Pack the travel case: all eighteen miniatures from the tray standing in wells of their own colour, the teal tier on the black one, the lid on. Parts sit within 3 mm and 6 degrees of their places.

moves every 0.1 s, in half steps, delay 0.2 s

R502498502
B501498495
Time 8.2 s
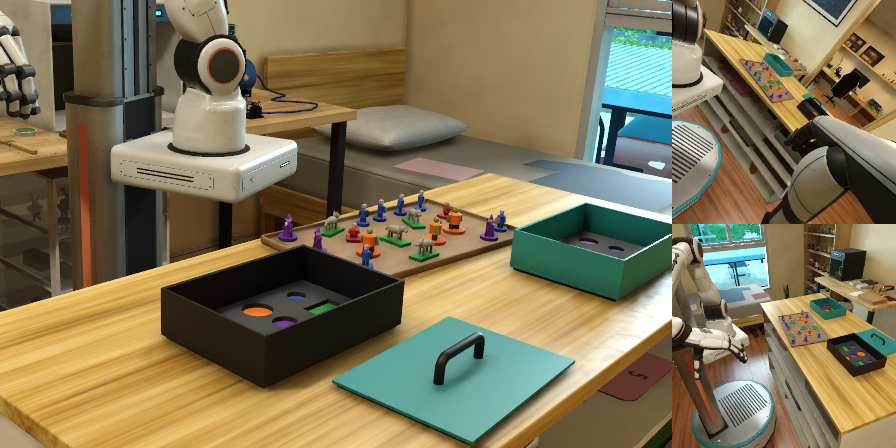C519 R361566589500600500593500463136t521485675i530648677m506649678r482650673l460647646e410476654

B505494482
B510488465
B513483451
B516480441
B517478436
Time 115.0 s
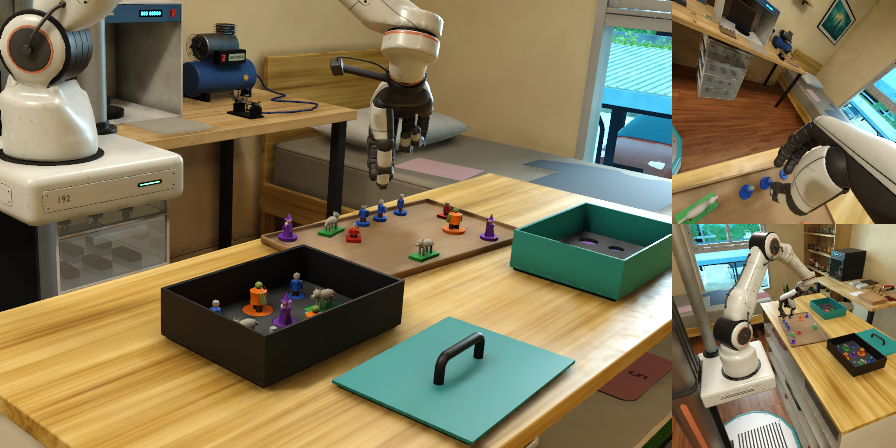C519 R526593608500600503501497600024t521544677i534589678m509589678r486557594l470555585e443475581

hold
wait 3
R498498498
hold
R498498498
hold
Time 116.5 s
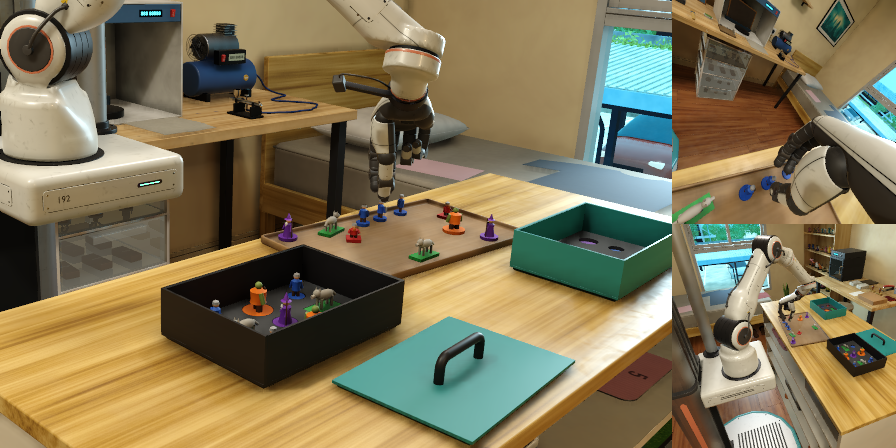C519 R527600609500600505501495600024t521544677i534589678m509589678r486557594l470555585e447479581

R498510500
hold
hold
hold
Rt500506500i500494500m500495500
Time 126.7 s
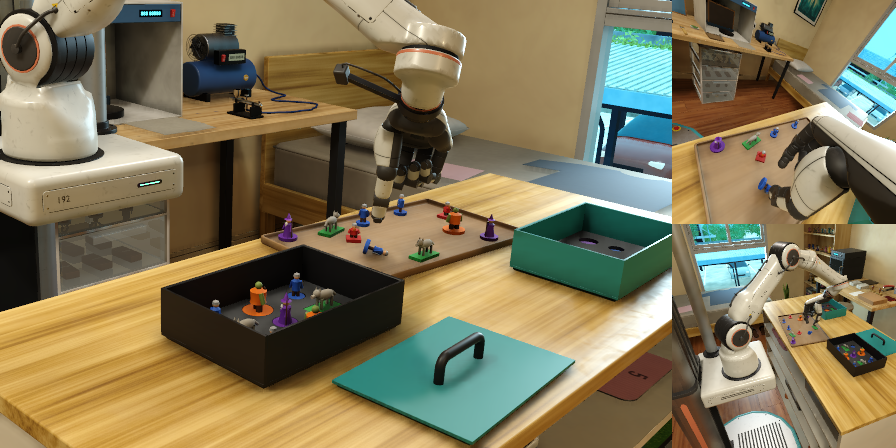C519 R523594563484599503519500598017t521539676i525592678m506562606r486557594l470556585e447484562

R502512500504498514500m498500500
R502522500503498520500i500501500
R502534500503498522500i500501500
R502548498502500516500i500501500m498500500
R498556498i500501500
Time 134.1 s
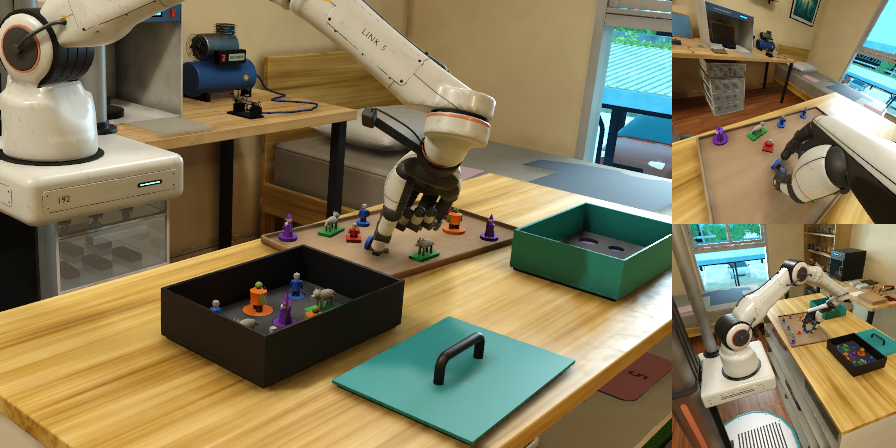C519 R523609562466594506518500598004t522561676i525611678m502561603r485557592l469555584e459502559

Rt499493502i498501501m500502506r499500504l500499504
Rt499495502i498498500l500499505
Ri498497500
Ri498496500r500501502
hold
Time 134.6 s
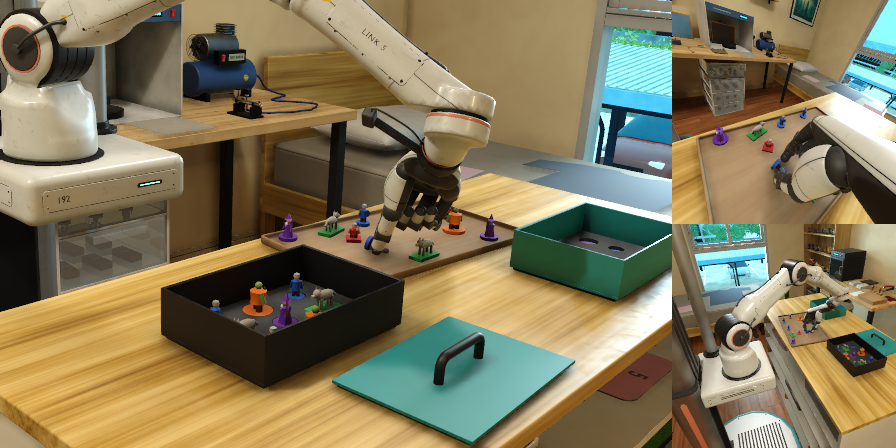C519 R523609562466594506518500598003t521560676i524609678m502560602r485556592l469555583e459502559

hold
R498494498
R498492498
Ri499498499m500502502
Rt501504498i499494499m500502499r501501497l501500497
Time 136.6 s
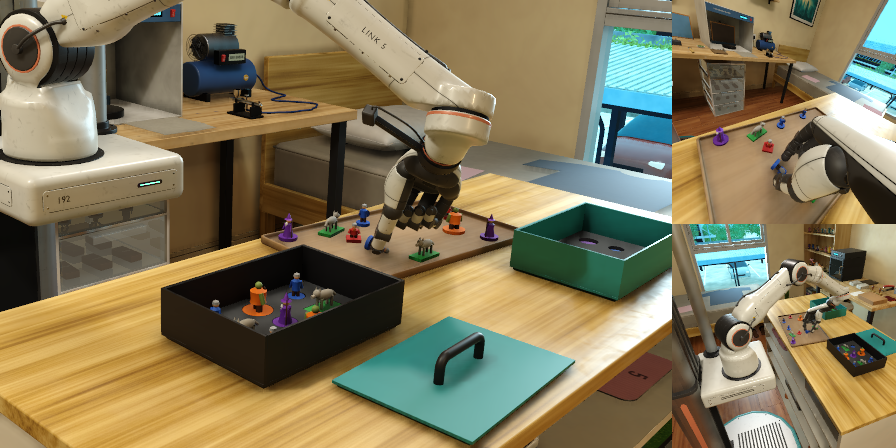C519 R523609562466594506518500598004t522560676i523610678m502560603r486557594l470555584e459502559

Rm500500495r500500496l501501496
Rt499495502i499498501m500503508r500500504l500499504
Ri499498501
Ri499497500
Ri499494499
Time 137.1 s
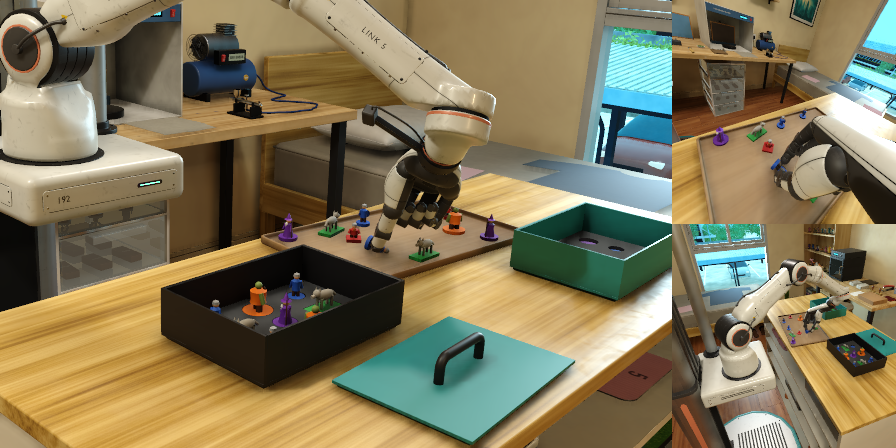C519 R523609562466594506518500598000t522563676i522605678m502559599r486557591l470556582e459502559

Ri499494499
Ri499495500
Ri498496500
hold
Rt500501499i498497499m500502503
Rt501505498i499493499m500502500r499500497l501501497
Rt501506498i499491499m500500497r499500496l501501496
Rm500499495r500500496l502501496
Rm500500495r500500496l501501496
Rt499494502i499500500m500503507r500500504l500499504
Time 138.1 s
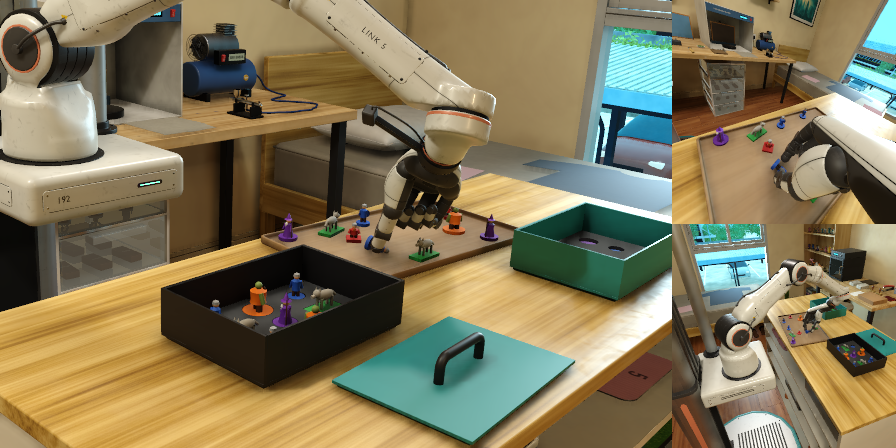C519 R523609562466594506518500598000t522564675i523607678m502560600r485557591l470556582e459502559

Ri499497500r500500505
hold
Ri499496500l501500501
hold
hold
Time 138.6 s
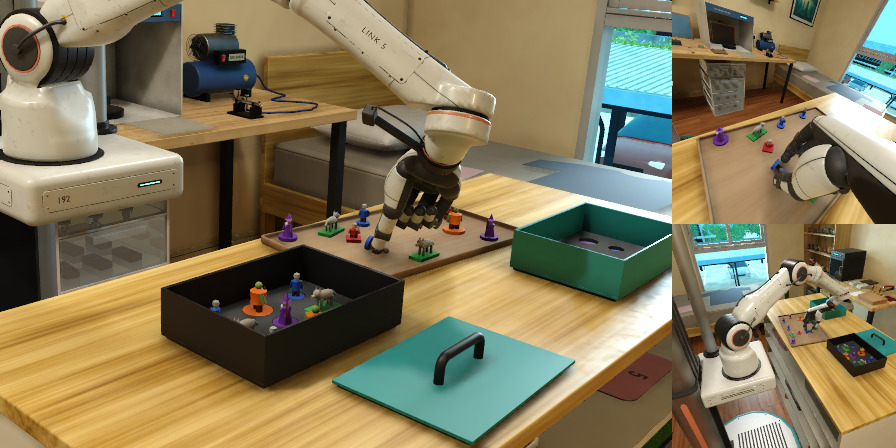C519 R523609562466594506518500598001t521560677i523607678m502559602r485557594l469555585e459502559

Ri498495500
Rt500499500i498500500
Rt501502499i499496500m500502502r500500499l501500499
Rt501506498i500491499m500502498r500500496l501500496
Rt501506498m500500496
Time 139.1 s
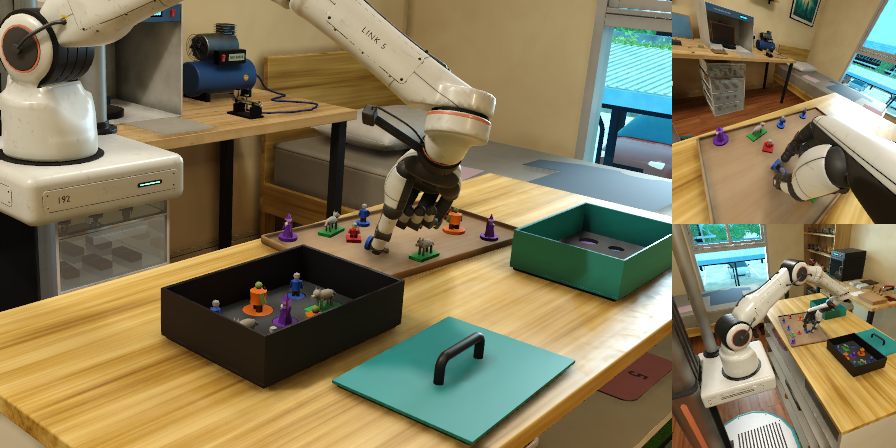C519 R523609562466594506518500598003t521560677i523609679m502559602r485557594l470555585e459502559

Ri499492499m500500495r500500496l501501496
Rt500502499i499495499m500500495r500500496l501501496
Ri499496499m500500496r500501496
Rt499494502i499498500m500502510r500500505l500499505
Ri499499501
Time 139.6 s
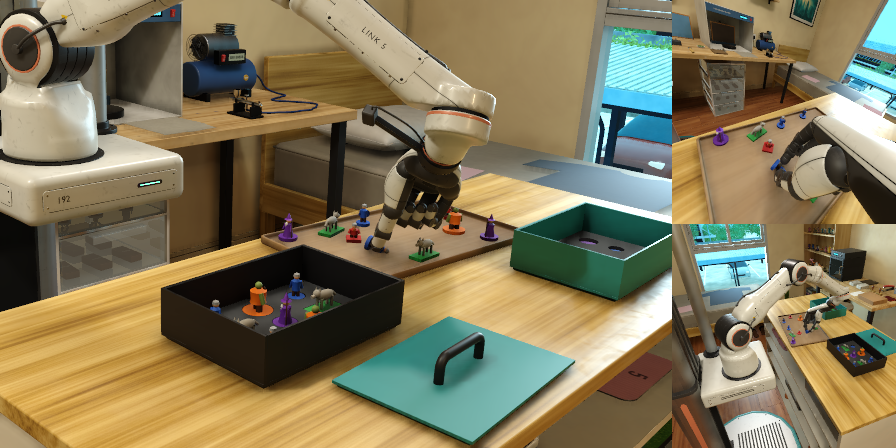C519 R523609562466594506518500598000t522566674i523602678m502559596r485557589l470556580e459502559

hold
Ri499496500m500503505
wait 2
Rt500501499i499496499m500503503
Rt500504498i499492499m500503500r500501497l501501497
Rt500505498i499491499m500501497r500500496l501501496
Rm500500495r500500496l502501496
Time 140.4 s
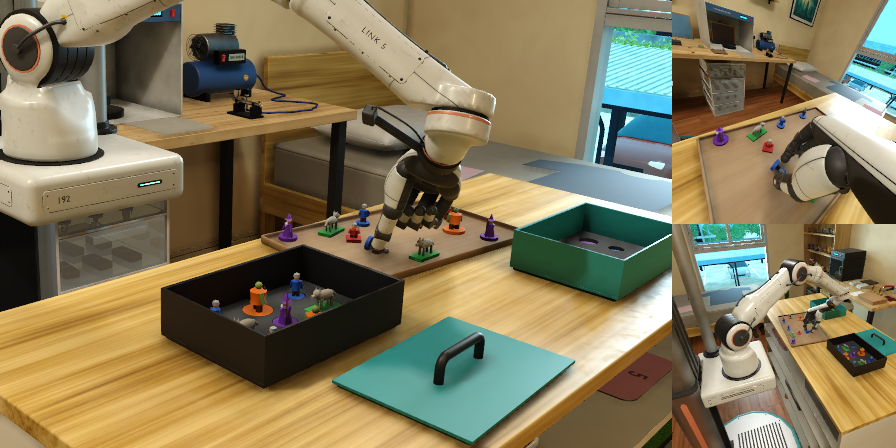C519 R523609562466594506518500598001t521561676i523607678m502559602r485557594l469555584e459502559

Rm500500495r500500496l501501496
Rm500500496r500501496l501501497
Rt501501500m500501497r500501496l500501497
Rt500495502i499499500m500503511r500499507l500498506
Ri499498500
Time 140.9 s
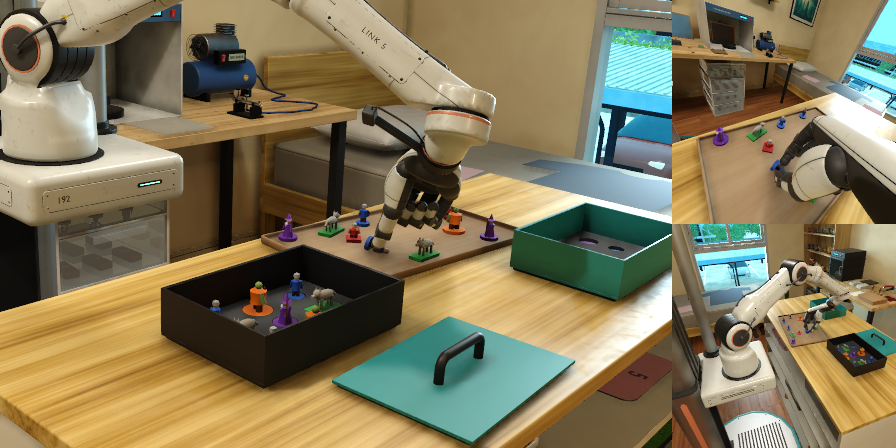C519 R523609562466594506518500598000t522565674i522599678m502559594r485558587l470557578e459502559

hold
Ri499496500
hold
Ri499495500
Rt500498500i499499499m500503504
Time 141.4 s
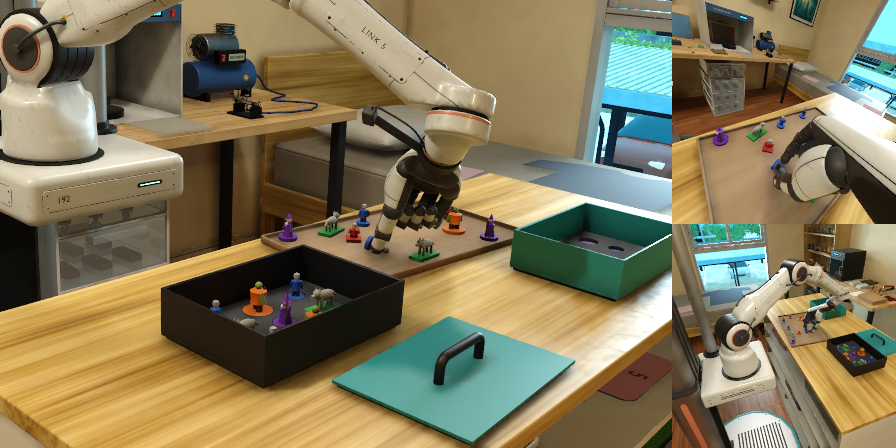C519 R523609562466594506518500598001t521560676i523606678m502558601r485557594l469555584e459502559

Rt500501499i499495499m500503503r500501499l501500499
Rt500505498i499491499m500502499r500500496l501501496
Rt501506498m500500496
Rm500500495r500500496l501501496
Ri499494499m500500496r500500496l501501496
Rm500501496r500501496
Rm500501497r500501496l501501497
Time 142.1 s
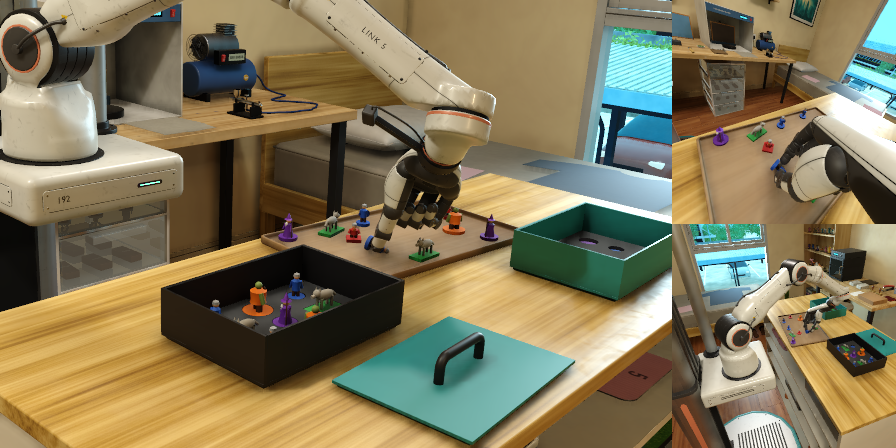C519 R523609562466594506518500598000t522564674i523602678m502559597r485557590l470556580e459502559

Rm500501497r500501496l500501497
Ri500498500m500502498r500501496l500501497
Rt500501500m500502498r500501496l500501497
Rr500501496l500501497
Rt499494503i499501501m499501514r500499511l501497510
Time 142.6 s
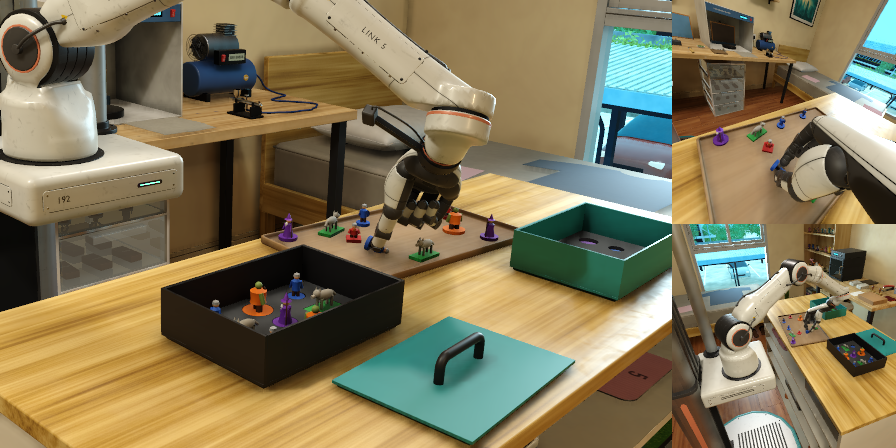C519 R523609562466594506518500598000t522565674i522598677m502560592r486558584l469558575e459502559

Ri499499501r500498512
Rt499495502m499501513
Ri499494499
hold
Ri498493499m501504505
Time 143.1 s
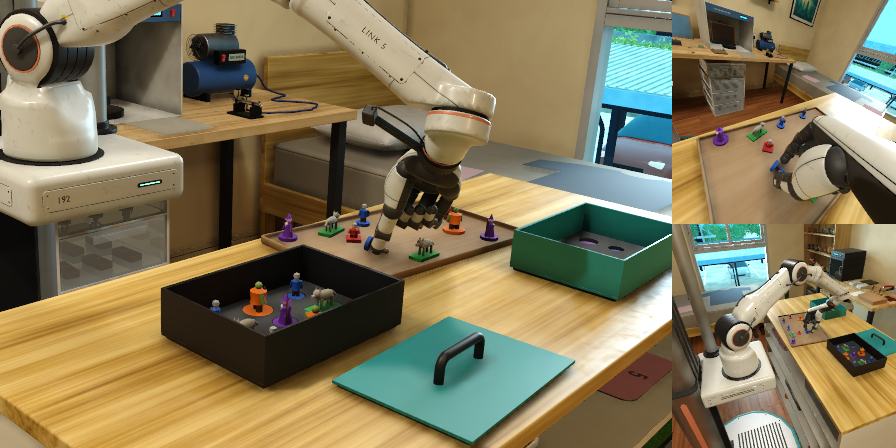C519 R523609562466594506518500598000t521560677i523604679m501558600r485557593l470555584e459502559

Rt500501499i498497499
Rt501505498i499493499m501503501r500501498l501501498
Rt501506498i499490499m501501498r500500496l501501496
Ri499490499m501500496
Rm500500496r500500496l501501496
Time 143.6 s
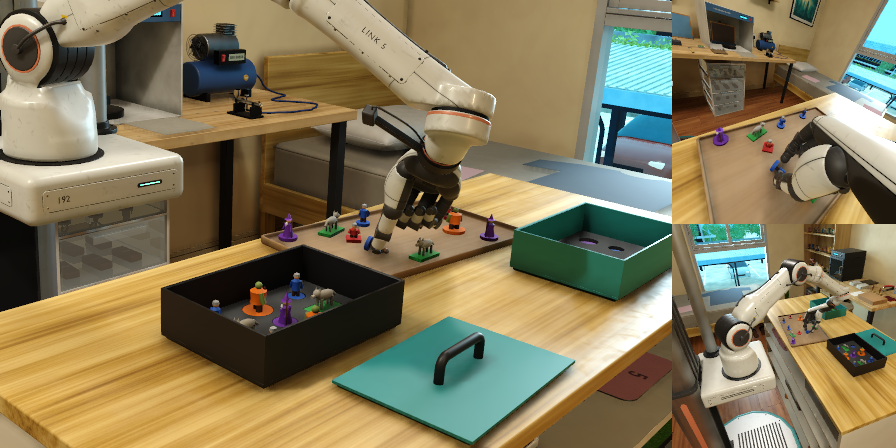C519 R523609562466594506518500598000t521561676i523606678m502559601r485557593l470556584e459502559

Rm500501496r500501496l501501497
Rt499492502i499502500m500501500r500500499l501500500
Rt499494502i498498501m500503511r500500506l500498506
hold
Ri499496500
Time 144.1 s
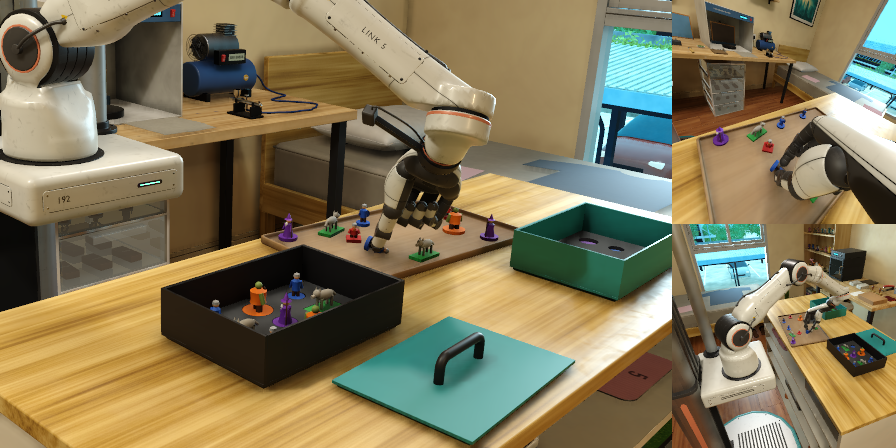C519 R523609562466594506518500598000t522564675i523598677m503559594r486558587l470557579e459502559

Ri499492499
Rm500504505
Ri499493499
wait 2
Ri499494500
Rt500500499i499497499m499504504
Rt501504498i500493498m499504502r500500498l500501498
Rt501506498i500490498m500502498r500500496l501500496
Ri499491499m500500496r500500496l502501496
Rm500500495r500500496l502501496
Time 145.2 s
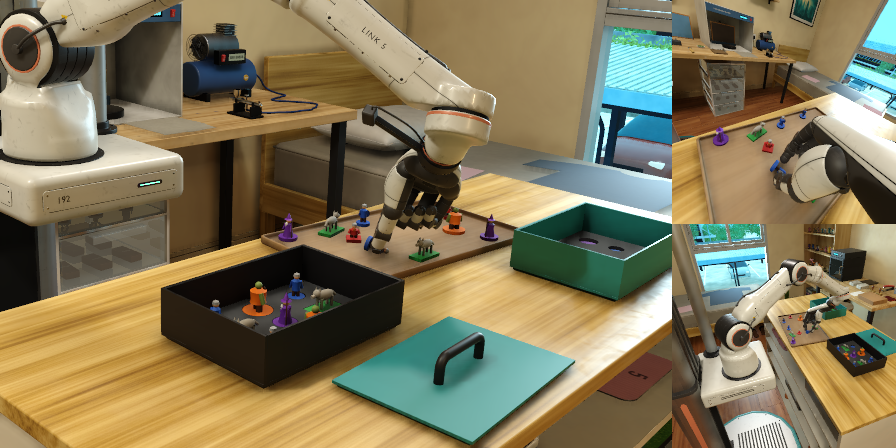C519 R523609562466594506518500598000t522562675i524604678m502560601r486558593l470556584e459502559

Rm500500496r500500496l501501496
Rm500501496r500501496
Ri499498500m500501497r500501496l500500497
Rt500501500i499498500r500501496l500500497
Rm500502498r500501496l500501497
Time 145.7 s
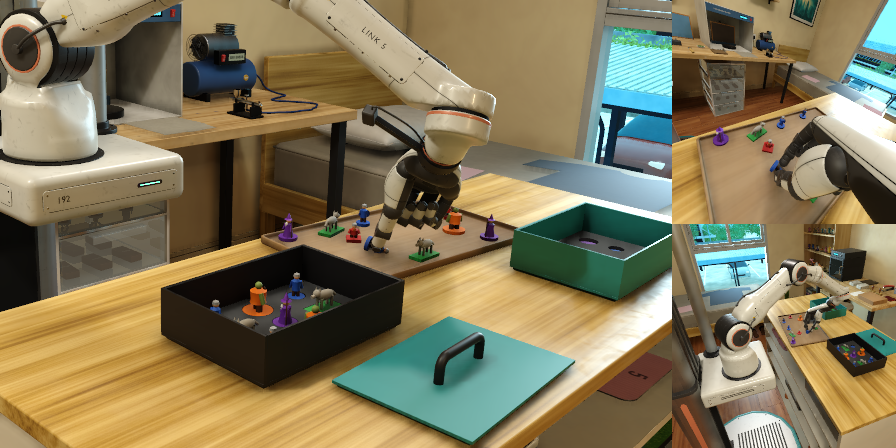C519 R523609562466594506518500598000t522565675i523597677m502559594r486558586l470557578e459502559

Rt499494502i498499501m499502513r500499509l500499508
Ri498499501
Ri499497500r500499509
hold
Ri499492499m501504506
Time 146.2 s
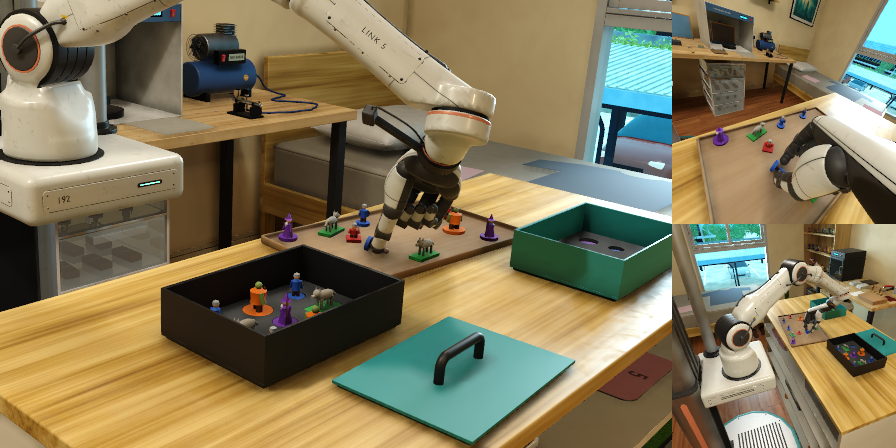C519 R523609562466594506518500598000t521561676i523603679m501558599r486557592l469556583e459502559

Ri498493499m501504505
Ri498493499
Ri499493499m500504505r499500501
Rt500499500i499497499
Rt500503499i499493499m500504503r500500499l501500499
Rt501506498i500490498m500502499r500500496l501501496
Rm500500496
Ri499491499m500500495r500500496l501501496
Rm500500496r500501496l501501497
Rm500501497r500501496l501501497
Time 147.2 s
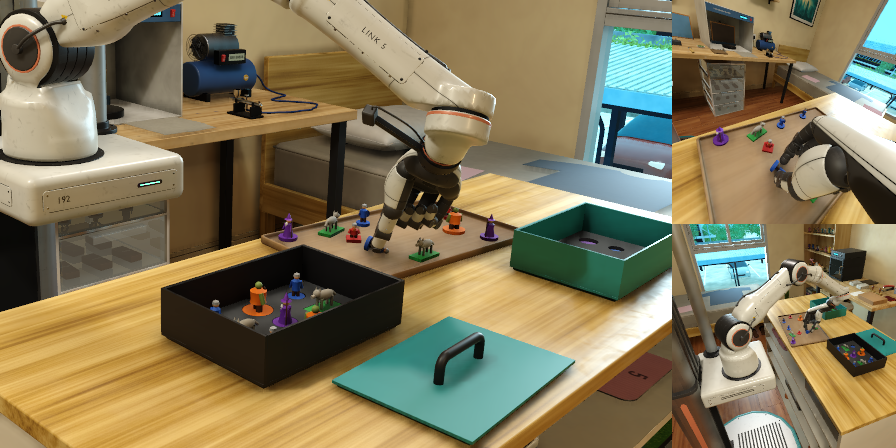C519 R523609562466594506518500598000t522564675i524600677m502559598r485557591l470557581e459502559

Ri499497499m500501498r500501496l500501497
Ri499497499m500502498r500501496l500501497
Rt499494502i498500501m499503512r500499508l500497507
Ri498500501
Rl501498507
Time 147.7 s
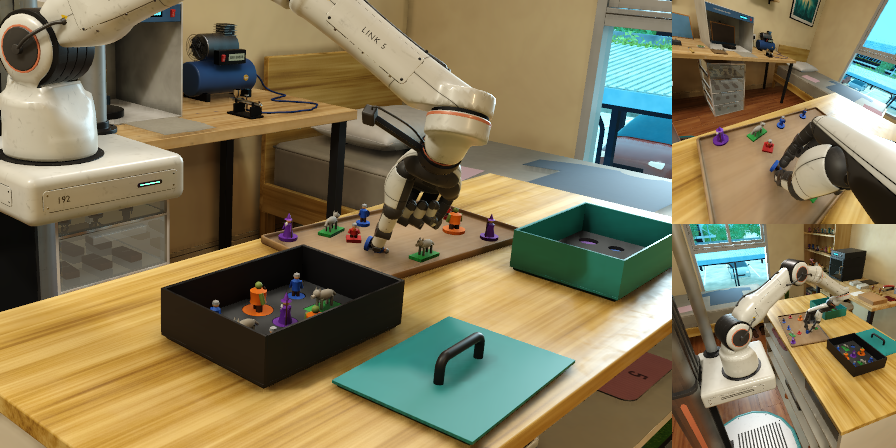C519 R523609562466594506518500598000t522566675i523595677m502559593r485558585l469558576e459502559

hold
Ri498493499
Ri498494499
Ri499494499
hold
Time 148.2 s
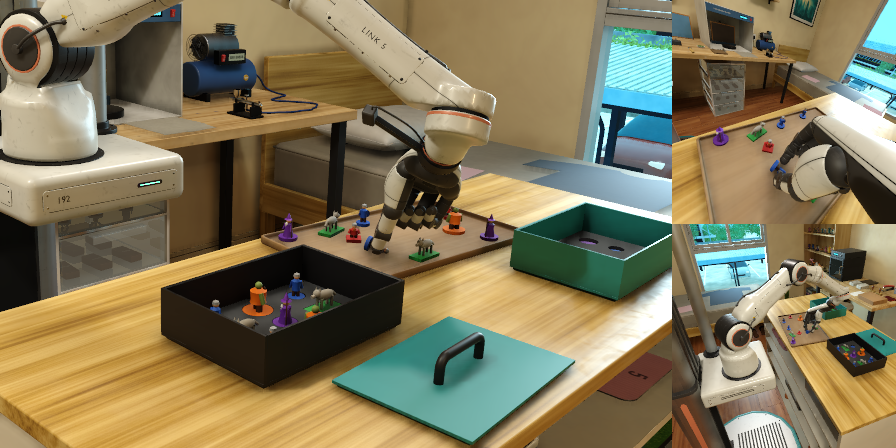C519 R523609562466594506518500598000t521560676i523603679m501558600r485557594l469555584e459502559

Ri499498499
Rt501503499i499494499m500504502r500500498l501500499
Rt501506498i499491499m500502499r500500496l501501496
Ri499491499m500500496
Rm500500495r499500496l501501496
Rm500500496r499501496l501501497
Ri499496499m500501497r499501496l501501497
Rm500501497r500501496l501501497
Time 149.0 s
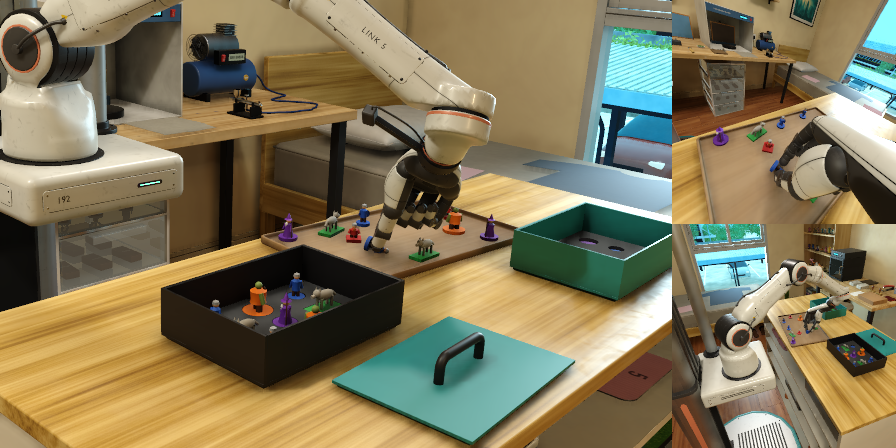C519 R523609562466594506518500598000t522565675i524598678m501559596r485557589l470557580e459502559

Rr500501496l500501497
Ri499498500m500502498r500501496l500501497
Rr500501496l500501497
Rt500501500m500502499r500501496l500501497
Rm500502499r500501497
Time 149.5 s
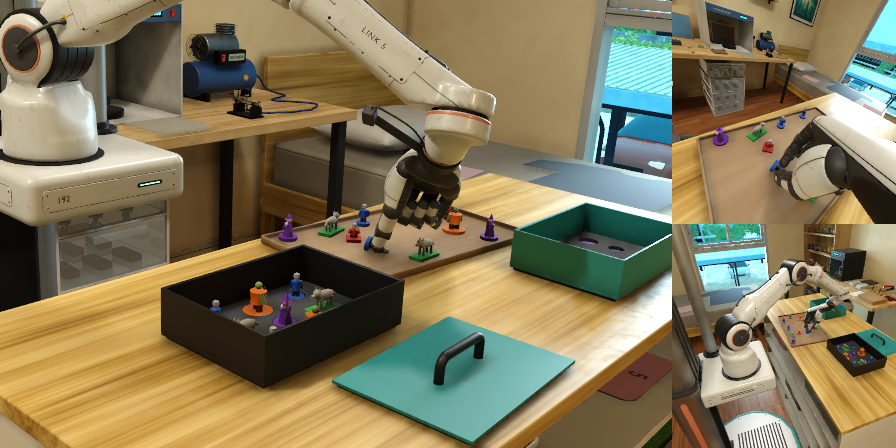C519 R523609562466594506518500598000t522566675i523595677m502560591r485559583l468559575e459502559

Rt500501500i500498500m499502499r500502498
Rt499494502i499500501m499500516r500498513l502496512
Ri499499501m499500516
Rl501497510
Ri498493499
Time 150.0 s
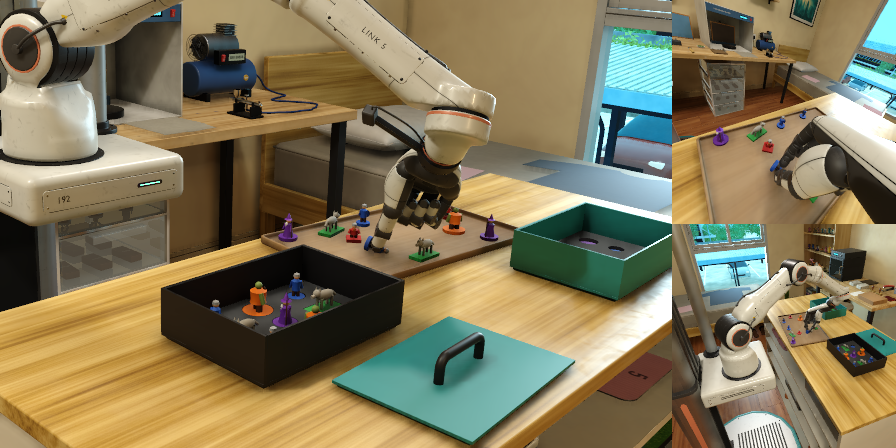C519 R523609562466594506518500598000t522564676i523599678m501559595r485558587l469556579e459502559

Rt500499500i498492499
Ri498492499r500500501l501500500
Ri498493499
hold
Ri499494499
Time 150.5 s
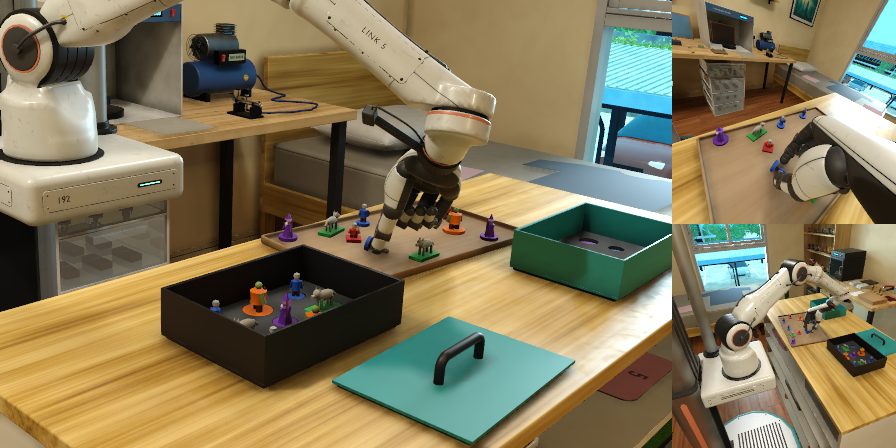C519 R523609562466594506518500598000t521560676i523603679m501558600r485557593l469555585e459502559

Rt501504498i500490498m500504501r500501497l501501497
Rt501505498i500489498m500502498r500500496l502501496
Rm500500496r500500496
Rm501500496r500501496l501501496
Ri499495499m501501497r499501496
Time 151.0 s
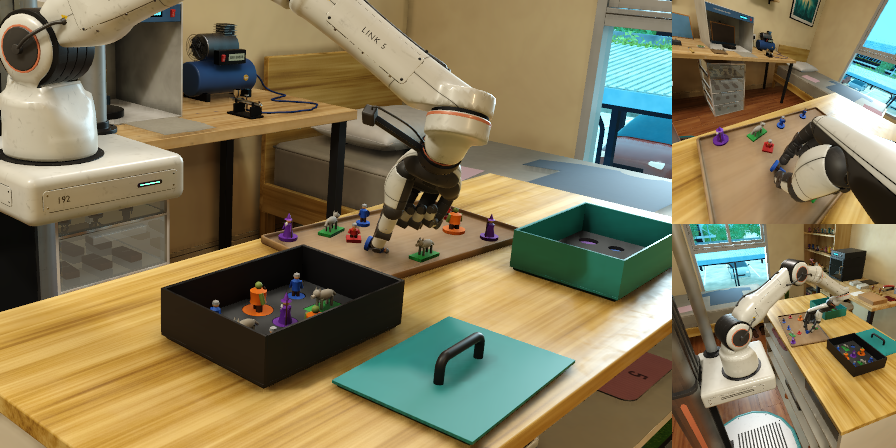C519 R523609562466594506518500598000t522564675i524599678m501559598r485558590l470556582e459502559

Rm500501497r499501496l500500497
Rm500502498r499501496l500501497
Ri499498500m500502498r500501496l500501497
Rr500501496l500501497
Rm500502499r500501496l500501497
